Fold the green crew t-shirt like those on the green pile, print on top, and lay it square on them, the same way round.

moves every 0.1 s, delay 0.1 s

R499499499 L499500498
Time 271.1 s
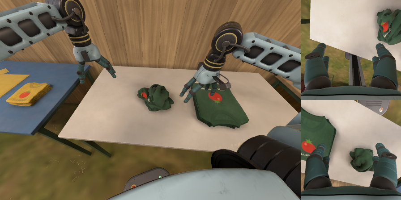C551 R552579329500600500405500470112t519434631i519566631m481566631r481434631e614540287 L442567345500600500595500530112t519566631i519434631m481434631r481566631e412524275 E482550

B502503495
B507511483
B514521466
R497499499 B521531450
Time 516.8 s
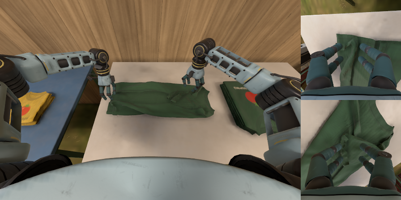C558 R562615349506599488564487424040t519472631i519528631m481528631r481472631e600562292 L440622339500593464501536593039t518528631i519473631m481473631r481527631e402545297 E500558

R532484476502491502500 L507477504507504499500
R531484476502491502500 L507478504507505499500
R531484477502492502500 L507478504507505499500
R531484477502492502500 L507478504507504499500
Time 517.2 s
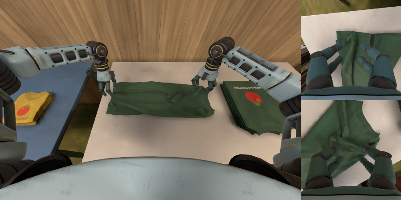C558 R573609342505600492571491431040t519472631i519528631m481528631r481472631e611559283 L442614341499596471506529596040t518528631i519472631m481472631r481528631e401541296 E500558

R531484477502491502500 L508478503507504499500
R531484477502491502500 L508477503507504499500
R531484476502491502500 L507478503507504499500
R531484477502492502500 L507478504508504499500
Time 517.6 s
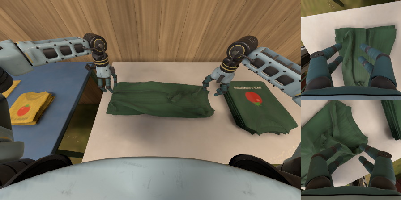C558 R583604334503600496578495438040t519472631i519528631m481528631r481472631e619556272 L445607343499598479511521597040t518528631i519472631m481472631r481528631e400537294 E500558

R531484477502492502500 L507478504508504498500
R531484477502491502500 L507477504508505498500
R530484478502492502500 L506479503507504499500
R521489484502494501500 L505485502
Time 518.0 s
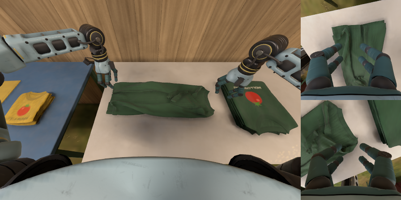C558 R594599327501600499584499446040t519472631i519528631m481528631r481472631e624551259 L447599345500599488516512598040t518528631i519472631m481472631r481528631e398534293 E500558

R511494491
hold
L499500500
hold
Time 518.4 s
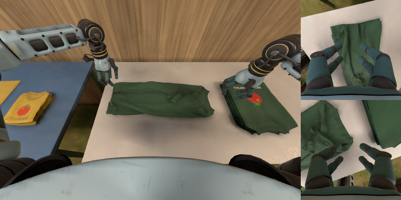C558 R598597324500600500586500449040t519472631i519528631m481528631r481472631e626549253 L448597345500600491518509598040t518528631i519472631m481472631r481528631e398533293 E500558

hold
hold
R493509498497503496500
R486519498494506493500
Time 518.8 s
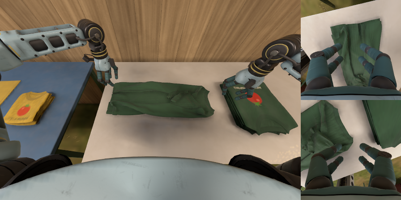C558 R598597324500600500586500449040t519472631i519528631m481528631r481472631e626549253 L448597345500600491518509598040t518528631i519472631m481472631r481528631e398533293 E500558

R480527497491508490500
R479530497491509488500
R479530496491509488500
R479530496491509488500
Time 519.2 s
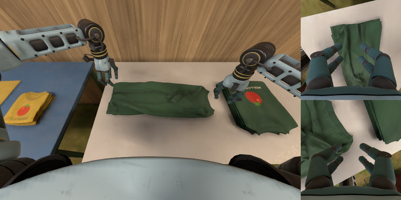C558 R592606323511599490580485442040t519472631i519528631m481528631r481472631e624553260 L448597345500600491518509598040t518528631i519472631m481472631r481528631e398533292 E500558

R479530496491509488500
R479530496491508488500
R479530497491508488500
R480528497492508489500
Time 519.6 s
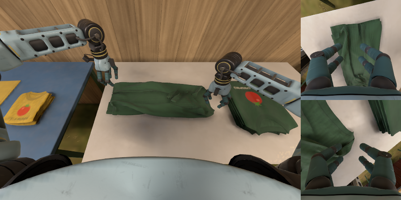C558 R586616322523595478571468437040t519472631i519528631m481528631r481472631e619559271 L448597345500600491518509598040t518528631i519472631m481472631r481528631e398533292 E500558

R486520497494506492500
hold
R498503498
hold
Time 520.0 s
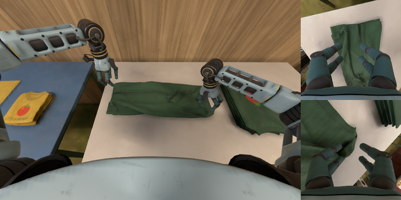C558 R582622321530591469564458436040t519472631i519528631m481528631r481472631e613564278 L448597345500600491518509598040t518528631i519472631m481472631r481528631e399533292 E500558

hold
hold
R503502499 L499500499500501500500
R508505499
R511508499
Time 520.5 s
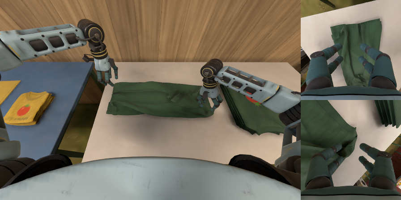C558 R582623321529591470564458436040t519472631i519528631m481528631r481472631e613564278 L448597345500600491518509598040t518528631i519472631m481472631r481528631e398533292 E500558

R513509499
R512509499
R512509499 L500499499
R512509499
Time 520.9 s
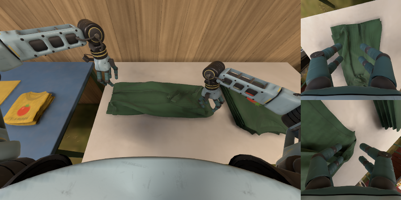C558 R586626321529591470564458436040t519472631i519528631m481528631r481472631e614564276 L448597345500600491518509598040t518528631i519472631m481472631r481528631e398533292 E500558

R512509499
R509511499
R505512499
R502514499
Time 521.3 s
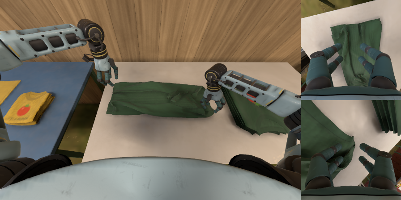C558 R590629321529591470564458436040t519472631i519528631m481528631r481472631e615564275 L448597345500600491518509598040t518528631i519472631m481472631r481528631e398533292 E500558

R500513499501500500500
R499510499
hold
hold
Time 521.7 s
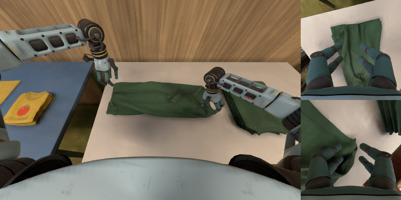C558 R590634321529591470564458435040t519472631i519528631m481528631r481472631e615566275 L448597345500600491518509598040t518528631i519472631m481472631r481528631e398533292 E500558

R500499499
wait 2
R503499494
R505499490
R507499486
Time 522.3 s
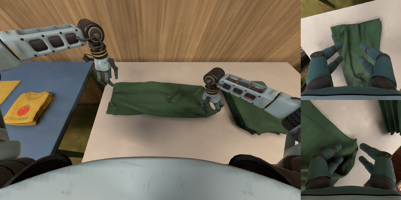C558 R590634321529591470564458435040t519472631i519528631m481528631r481472631e615566275 L448597345500600491518509598040t518528631i519472631m481472631r481528631e398533292 E500558

R507499485
R508499485
R508500485
R508500485
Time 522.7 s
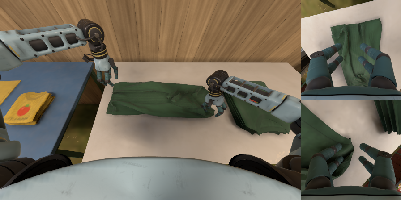C558 R593634316529591470564458435040t519472631i519528631m481528631r481472631e618564271 L448597345500600491518509598040t518528631i519472631m481472631r481528631e398533292 E500558

R508499484
R508499485
R507498485499500499500
R505494489
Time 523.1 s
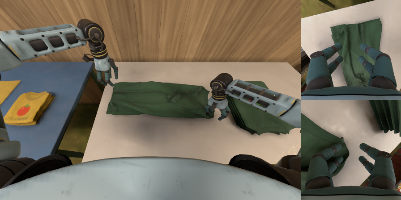C558 R596634312529591470564458435040t519472631i519528631m481528631r481472631e620563266 L448597345500600491518509598040t518528631i519472631m481472631r481528631e398533292 E500558

R502489494
R501485497
R499483499
R499483499
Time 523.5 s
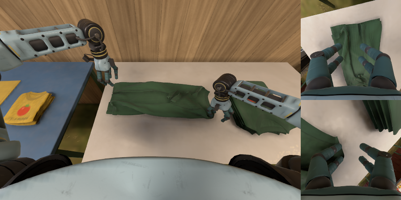C558 R597631309530590470563457436040t519472631i519528631m481528631r481472631e621561264 L448597345500600491518509598040t518528631i519472631m481472631r481528631e398533292 E500558

R499483499
R500483498
R499483498
R499483498
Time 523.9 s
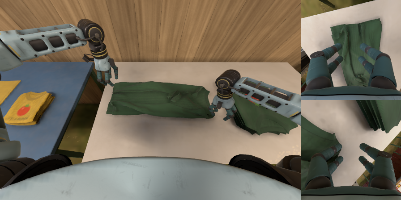C558 R597625309530590470564457436040t519472631i519528631m481528631r481472631e622559263 L448597345500600491518509598040t518528631i519472631m481472631r481528631e398533292 E500558

R499484499
R499489499
hold
hold
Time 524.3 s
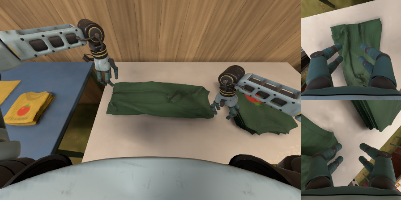C558 R597620309530590470563457436040t519472631i519528631m481528631r481472631e623558263 L448597345500600491518509598040t518528631i519472631m481472631r481528631e398533292 E500558

R500499499
hold
hold
R487485499503498504500
R474470499506496508500
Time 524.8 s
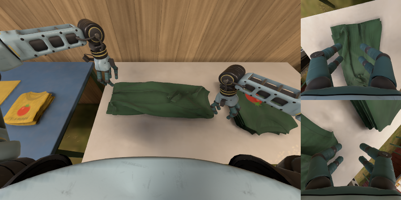C558 R597620309530590470563457436040t519472631i519528631m481528631r481472631e623558263 L448597345500600491518509598040t518528631i519472631m481472631r481528631e398533292 E500558

R464458499508494511500
R461456498508494512500e502488499
R456464494508492513500e500489502
R452473489507491513500
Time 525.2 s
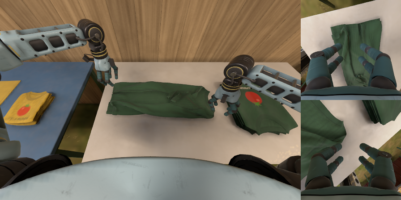C558 R585607309521596480572471437040t519472631i519528631m481528631r481472631e623555262 L448597345500600491518509598040t518528631i519472631m481472631r481528631e399533292 E500558

R448481484506490514500
R447485481506489514500
R445487480506488514500
R445487479506488514500
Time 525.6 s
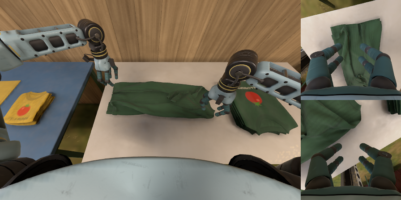C558 R568601305508599490582488445040t519472631i519528631m481528631r481472631e623553262 L448597345499600491518509598040t518528631i519472631m481472631r481528631e399533292 E500558

R445487480506488515500
R445487480506488515500
R451489483505490513500
R467493489503493509500
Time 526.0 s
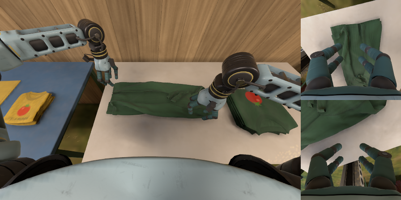C558 R550597299493600497590505456040t519472631i519528631m481528631r481472631e622554267 L448597345499600491518509598040t518528631i519472631m481472631r481528631e399533293 E500558

R483496494
hold
hold
hold
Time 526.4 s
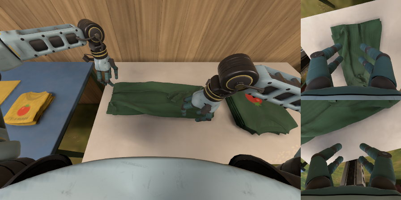C558 R544595297488599499591511461040t519472631i519528631m481528631r481472631e620555270 L448597345500600491518509598040t518528631i519472631m481472631r481528631e399533292 E500558

hold
B503499505
B513498518
B525496537
B537494553
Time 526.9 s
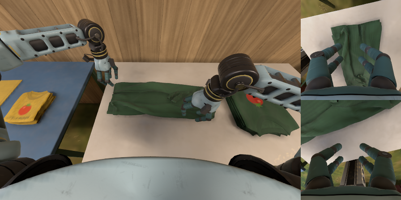C558 R543595297487599499591511460040t519472631i519528631m481528631r481472631e620555271 L448596346499600491518509598040t518528631i519472631m481472631r481528631e399533294 E500558

B543493562
B544494562
B538495555
B528496541
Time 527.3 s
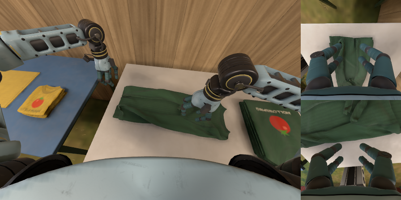C559 R543596297487599498591511460040t519472631i519528631m481528631r481472631e620555269 L448597345499600490518509598040t518528631i519472631m481472631r481528631e398533292 E500558

B515497522
hold
hold
hold
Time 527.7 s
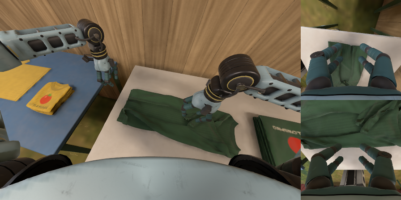C559 R544595296488599498591511461040t519472631i519528631m481528631r481472631e621554268 L448597344500600491518509598040t518528631i519472631m481472631r481528631e398533291 E500558

hold
R499501503
hold
hold
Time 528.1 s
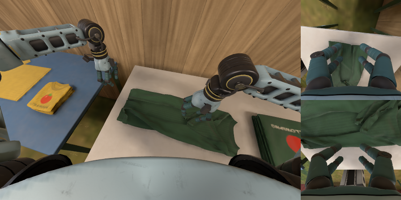C558 R543595297487599498591511460040t519472631i519528631m481528631r481472631e620555270 L448597345500600491518509598040t518528631i519472631m481472631r481528631e399533293 E500558

hold
R500501498 L500500498
R500506499e500507501 L500507499e501507501
R500515500e499516501 L500515500e501516501
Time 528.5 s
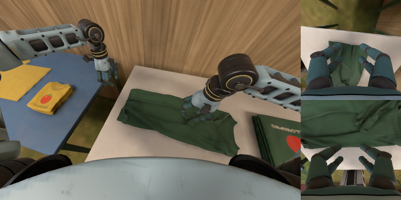C558 R543595297487599499591511460040t519472631i519528631m481528631r481472631e620555270 L448597345500600491518509598040t518528631i519472631m481472631r481528631e398533293 E500558

R500522500e499523501 L500522499e501523501
R500523499e499525501 L500523499e501525501
R500518499e500520501 L500518499e501520501
hold
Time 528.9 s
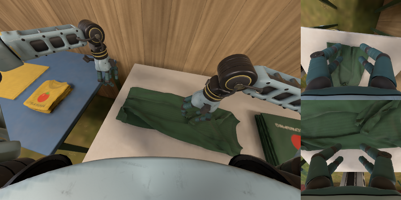C558 R543596297487599498591511460040t519472631i519528631m481528631r481472631e620555270 L448597345500600491518509598040t518528631i519472631m481472631r481528631e399533293 E500558

hold
hold
hold
R486502501500499499500 L503501501500507500500
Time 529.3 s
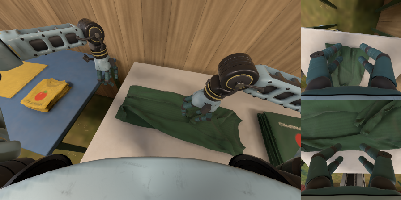C558 R543595297487599498591511460040t519472631i519528631m481528631r481472631e620555270 L448596345500600491518509598040t518528631i519472631m481472631r481528631e399533293 E500558

R472504503500499498500 L506502504501514499500
R461505505500498498500 L508504506501520499500
R458505506501498498500 L508504507501521499500
R457504505501498498500 L509503506502522499500
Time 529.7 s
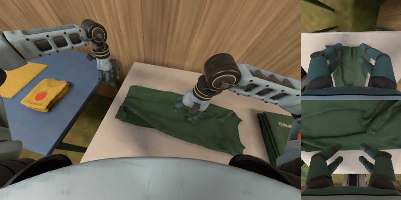C558 R535596298489599498592509462040t519472631i519528631m481528631r481472631e614558279 L450598347499600491533509594040t518528631i519472631m481472631r481528631e400533294 E500558

R457505504501498498500 L510503505502522499500
R458504505501498498500 L510503505502522499500
R458505505501498498500 L510503506501522499500
R458505505501498498500 L509503507501521498500
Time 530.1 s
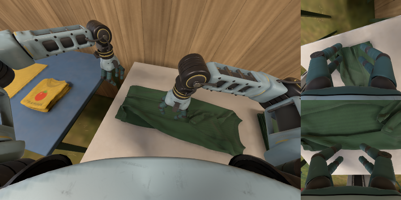C558 R521598301492600498593506464040t519472631i519528631m481528631r481472631e600561293 L453599349498600493556507582040t518528631i519472631m481472631r481528631e403534296 E500558

R458505505501498498500 L509503507502521498500
R458505506501498498500 L510503506502521498500
R458505506501498498500 L510503506502522499500
R458505505501498498500 L510503506502522499500
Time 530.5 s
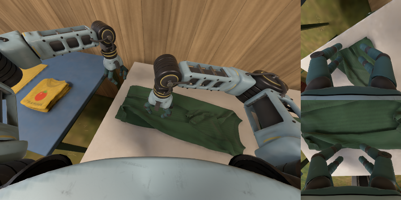C558 R507600303496600498594504466040t519472631i519528631m481528631r481472631e585562302 L457600352499600495575504566040t518528631i519472631m481472631r481528631e406536298 E500558

R459505505502498498500 L510503506502522499500
R459504506502498499500 L510503506502521499500
R459505506501498499500 L509503506501521499500
R459505506501498499500 L510503506501522499500e510500505
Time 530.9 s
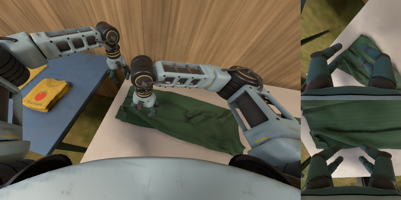C558 R492602305499600499595501469040t519472631i519528631m481528631r481472631e570561306 L460601354499600497589502545040t518528631i519472631m481472631r481528631e408537300 E500558

R459507506501498499500 L510503506501522499500
R460509506 L510503506502522499500
R461512507501498500500 L510504506502521499500
R462514507 L508508504502521499500
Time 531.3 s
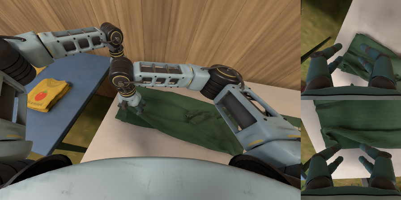C558 R479605307501600500596499471040t519472631i519528631m481528631r481472631e555560307 L463603357499600499598501521040t518528631i519472631m481472631r481528631e412537301 E500558

R462515508 L508513502501521499500
R462515507500499501500 L506518501501522500500
R462515508 L505521500500522500500
R462515507501498502500 L504523499500522500500
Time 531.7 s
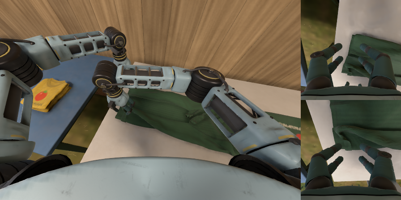C558 R465610310501600499596498472040t519472631i519528631m481528631r481472631e542560305 L465607358500600500600500496040t518528631i519472631m481472631r481528631e413540302 E500558

R465514507 L504522499500520500500
R475510505 L503516499501514500500
L502508499501508500500
hold
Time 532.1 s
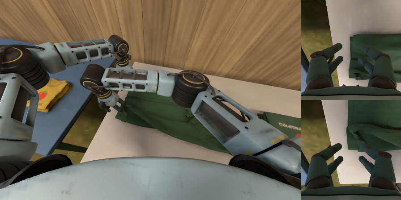C558 R454614312501600500596499474040t519472631i519528631m481528631r481472631e531560301 L466614358500600500597500475040t518528631i519472631m481472631r481528631e415543303 E500558

hold
hold
R501500499500500500500
hold
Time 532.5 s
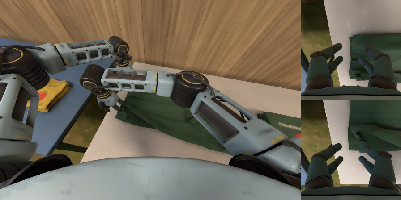C558 R454614312500600500596500474040t519472631i519528631m481528631r481472631e530560300 L466615358500600500596500473040t518528631i519472631m481472631r481528631e415544303 E500558

hold
R501499499
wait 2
L502499498
R502499499
hold
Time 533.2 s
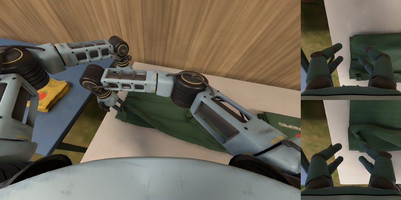C558 R454614312500600500596500474040t519472631i519528631m481528631r481472631e530560300 L466615358500600500596500473040t518528631i519472631m481472631r481528631e415544303 E500558

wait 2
L501499499
hold
R501502499t500503499i500496499m500496499r500504499 L502502499t500502500i500498500m500498500r500502500
R502508500t500509498i500486497m500486497r500513497 L503507498
R502513500t500504499i500494499m500494499r500506499 L504512498r500502500
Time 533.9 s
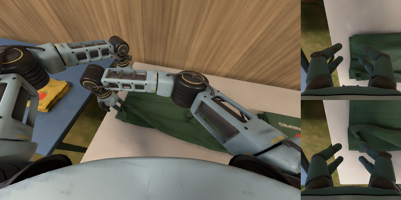C558 R454614312500600500596500474039t519472631i519528631m481528631r481473631e530560300 L467615358500600500596500473040t518528631i519472631m481472631r481528631e415544303 E500558

R503516501t500510498i500485496m500485496r500515496 L504515498
R503516500t500496502i500506502m500506502r500494502 L505516498
R503516500m500507502 L505516497500499500500
R502516500 L505516497
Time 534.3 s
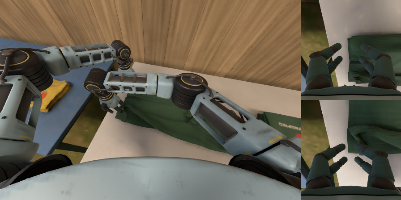C558 R455619312500600500596500474020t519480629i519516629m481517629r481484629e530563300 L468619357500600500596500473043t518530631i519471631m481470631r481529631e416546304 E500558

R502516501i500505501 L505515498
R502513501 L504513498
hold
hold
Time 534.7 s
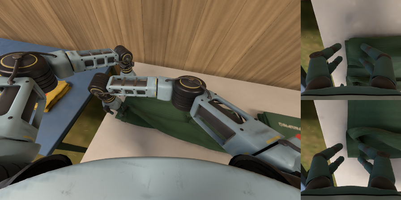C558 R455625313500600500596500474035t519474632i519525631m481525631r481474631e530565299 L469625357500600500597500474043t518530631i519470631m481470631r481529631e418548305 E500558

hold
hold
R501500499 L501500499
R501502499 L501502499
R501504499 L501504499
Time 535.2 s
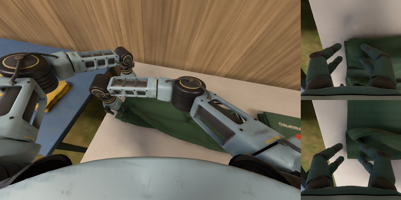C558 R455626313500600500596500474035t519474632i519526631m481526631r481474631e530565299 L469626357500600500597500474043t518530631i519470631m481470631r481529631e418549305 E500558

R502505499 L500505499
R502505499 L500506499
R502505499500500501500 L500506499
R501505499 L501506499500501500500
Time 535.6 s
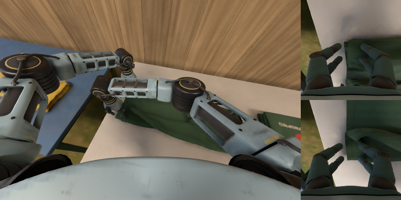C558 R455628313500600500596500474035t519474632i519526631m481526631r481474631e530566299 L469628357500600500597500474043t518530631i519470631m481470631r481530631e418550305 E500558

R501505499 L501505499
R501505499 L501504499
Lr500501500
hold
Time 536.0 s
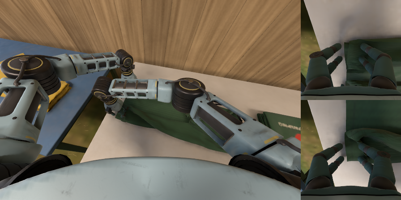C558 R455629313500600500596500474035t519474632i519525631m481525631r481474631e530567299 L469629357501600500596499474043t518530631i519470631m481470631r481529631e418551305 E500558

Ri500501500 L500503499
R501500500500500500500m500501500 L500500500500500500500r500502501
R500500499 L500500499
hold
Ri500502501
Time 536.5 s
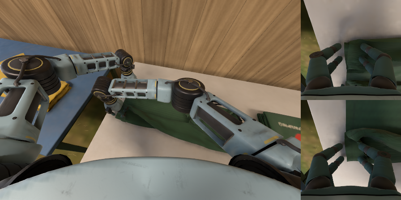C558 R455629313500600500596500474035t519474632i519525630m481525631r481474631e530566299 L469629357501600499596499474043t518530631i519470631m481470631r481530631e418551305 E500558

R501500499m500501500
Ri500501501 Lt501501500
Rt500503500i500499501m500499501r500503500 Lt501498500i500502500m500502500r500499501
Rt500506500i500496501m500496501r500505500 L501500498501500502500t500495500i500505500m500505500r500496500
Ri500495500m500496500r500505500 Lr500495500
Rt500506500i500495500m500494500r500505500 Lt500495500i500505500m500505500r500495500
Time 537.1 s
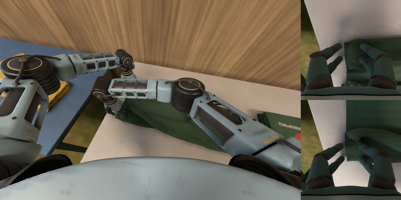C558 R455629313500600500596500474032t519476632i519525631m481525631r481476631e530566299 L469629357501600500596499474040t519529631i519472631m481472631r481529631e418551305 E500558

Rt500506500i500494500m500494500r500505500 L500501499t500495500i500505500m500505500r500495500
Rt500506500r500505500 Lt500495500i500505500m500505500r500495500
Rt500506500i500495500m500494500r500505500 L500501499500500500500t500495500i500505500m500505500r500495500
Rt500506500i500494500m500494500r500505500 Lt500495500i500505500m500505500r500495500
